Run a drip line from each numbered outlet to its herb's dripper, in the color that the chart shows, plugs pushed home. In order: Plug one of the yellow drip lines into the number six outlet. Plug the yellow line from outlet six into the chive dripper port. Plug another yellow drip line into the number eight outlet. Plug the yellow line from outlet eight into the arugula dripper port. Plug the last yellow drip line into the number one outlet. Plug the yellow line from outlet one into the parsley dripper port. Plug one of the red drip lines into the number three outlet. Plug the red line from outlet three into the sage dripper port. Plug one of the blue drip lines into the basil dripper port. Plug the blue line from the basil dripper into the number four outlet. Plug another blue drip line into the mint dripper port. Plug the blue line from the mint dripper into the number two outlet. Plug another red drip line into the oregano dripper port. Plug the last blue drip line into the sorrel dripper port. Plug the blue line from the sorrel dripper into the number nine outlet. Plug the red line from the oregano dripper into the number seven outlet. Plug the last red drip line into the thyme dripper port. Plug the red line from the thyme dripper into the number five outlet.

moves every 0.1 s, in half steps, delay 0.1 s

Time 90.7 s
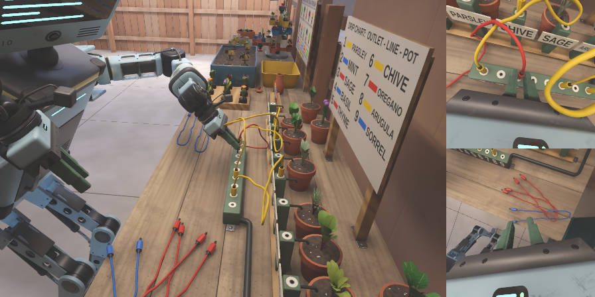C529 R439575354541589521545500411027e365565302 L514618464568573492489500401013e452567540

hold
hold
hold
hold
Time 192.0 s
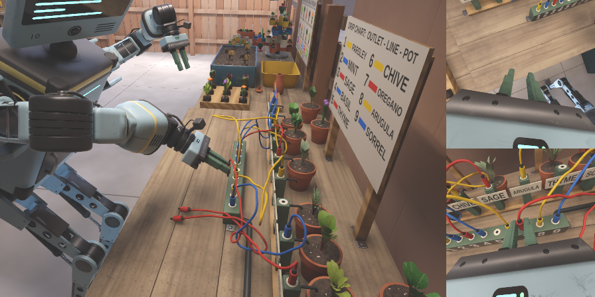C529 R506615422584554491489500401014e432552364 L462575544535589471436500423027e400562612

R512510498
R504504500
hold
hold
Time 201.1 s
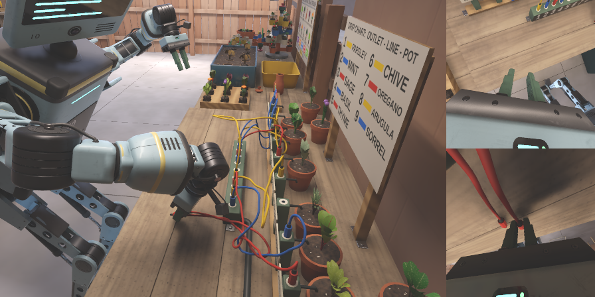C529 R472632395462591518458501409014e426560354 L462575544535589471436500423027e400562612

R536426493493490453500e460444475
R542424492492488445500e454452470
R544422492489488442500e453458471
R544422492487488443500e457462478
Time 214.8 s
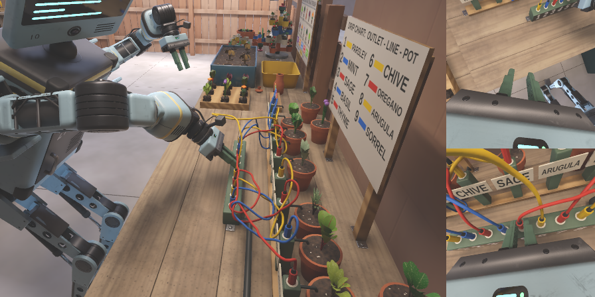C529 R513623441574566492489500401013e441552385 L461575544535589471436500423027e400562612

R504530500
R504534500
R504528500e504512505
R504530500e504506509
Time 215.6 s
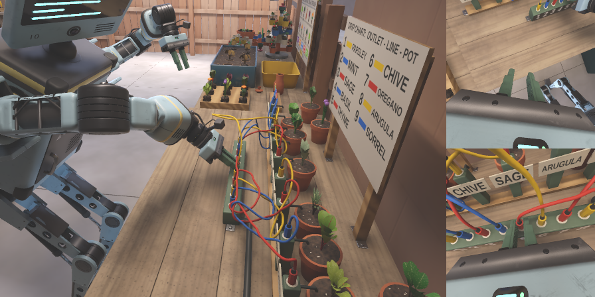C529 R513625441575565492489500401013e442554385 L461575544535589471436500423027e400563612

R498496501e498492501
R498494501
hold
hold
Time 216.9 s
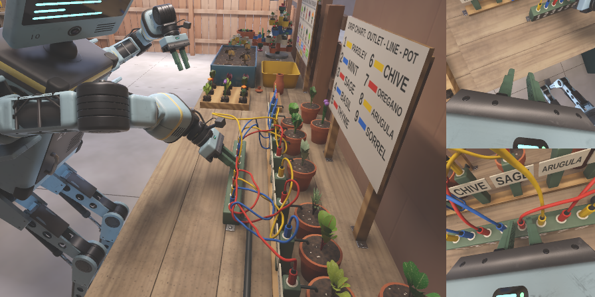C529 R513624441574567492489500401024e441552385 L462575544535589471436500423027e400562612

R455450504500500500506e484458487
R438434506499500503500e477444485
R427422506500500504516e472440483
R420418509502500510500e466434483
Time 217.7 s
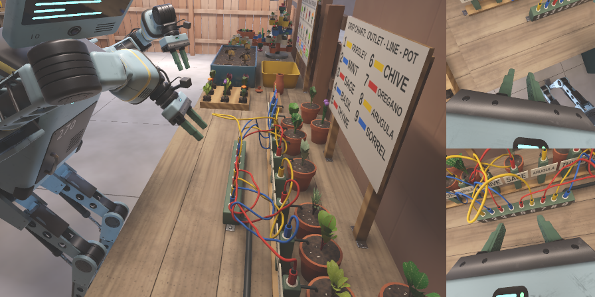C529 R483594445568573493489500401068e431532377 L462575544535589471436500423027e400562612

R432442507502502516507e492494490
R453460505500502511500
R472476504500500506500
R484488504e499500498
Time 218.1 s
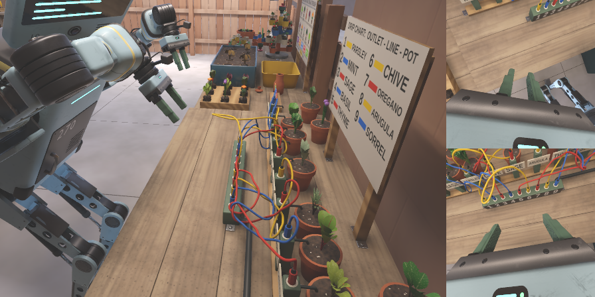C529 R469582446559580493489500401089e428530374 L462575544535589471436500423027e400562612

R494496500e506512498
R497500499e510518498
R500500500501500502500e508514499
Re504508500
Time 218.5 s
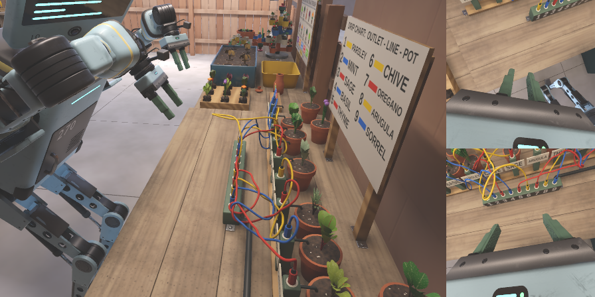C529 R466580447558581494489500401089e429532374 L462575544535589471436500423027e400562612

hold
hold
hold
hold
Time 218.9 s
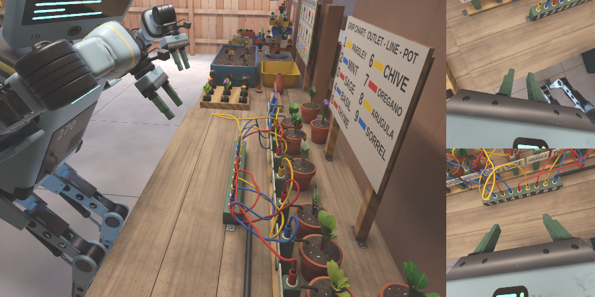C529 R466580447558582494489500401089e429533374 L462575544535589471436500423027e400562612

hold
hold
hold
hold
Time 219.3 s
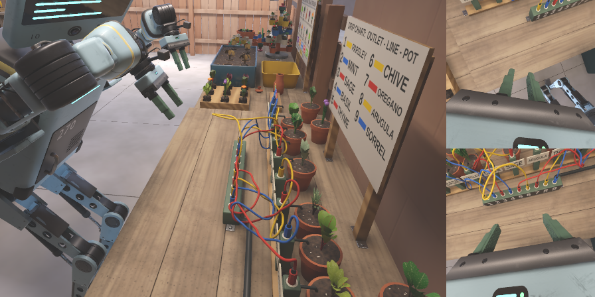C529 R466580447558582494489500401089e429533374 L462575544535589471436500423027e400562612

hold
hold
hold
hold
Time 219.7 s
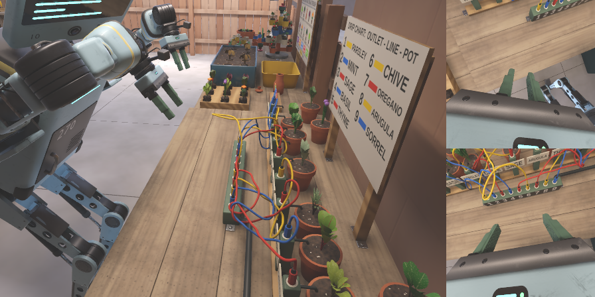C529 R466580447558582494489500401089e429533374 L462575544535589471436500423027e400562612

done
